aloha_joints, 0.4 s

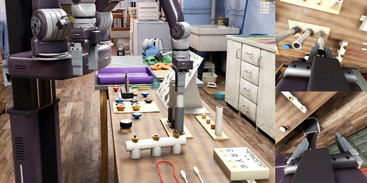R joints 29 -14 22 138 0 34 -28, 233 -283 321, 0 0 -100, 0 -100 0, 94. L joints -14 40 11 103 0 25 39, 446 91 189, 1 0 -100, 41 -91 1, 26. Torso joints 822. Base. Camera 759 -1335 527, -31 92 -23, 95 32 0
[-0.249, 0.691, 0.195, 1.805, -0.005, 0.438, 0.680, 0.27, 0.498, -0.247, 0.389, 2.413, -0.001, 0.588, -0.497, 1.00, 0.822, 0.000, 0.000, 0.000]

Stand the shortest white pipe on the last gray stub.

[-0.251, 0.739, 0.216, 1.783, -0.007, 0.393, 0.683, 0.00, 0.496, -0.246, 0.388, 2.410, -0.002, 0.590, -0.495, 1.00, 0.821, 0.000, 0.000, 0.000]
